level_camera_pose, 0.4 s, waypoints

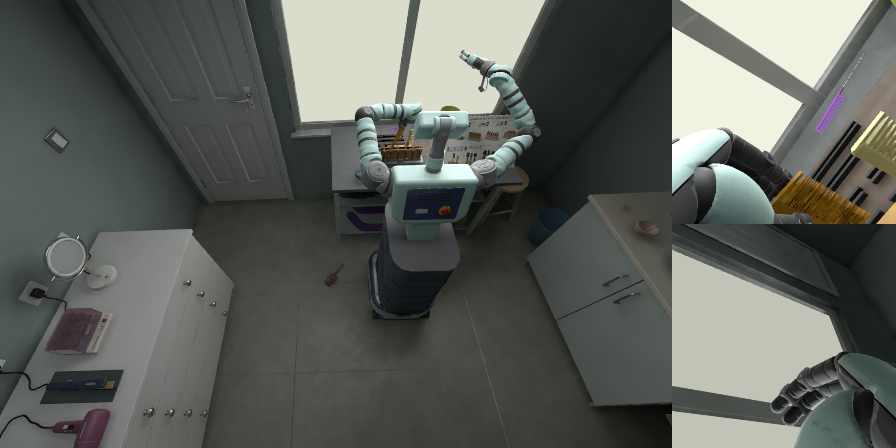R 582 659 1383, -8 21 97, -86 -51 3, 35, tips 12 15 104, 18 63 106, 3 63 106. L 339 1023 1366, -18 98 3, 3 4 -100, 9, tips 13 -28 105, 18 -50 106, 3 -48 106. Base. Camera 1996, -3 82 57, 100 4 0
R645665596492521597414449503035t500500500i500500500m500500500 L585756591482598503503504400009t500500500i500500500m500500500 B500500500

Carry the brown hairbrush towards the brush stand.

Ri499501500 L585756591482598503503504400000t500493500i500509500m500506500
